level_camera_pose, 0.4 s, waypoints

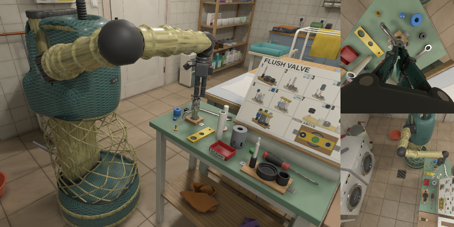R 154 427 986, 0 100 -1, 21 1 98, 8. Camera 587, 2 48 88, 100 -3 0
R538607497500600499521501598008

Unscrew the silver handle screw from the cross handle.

R538607499499600500440499580005
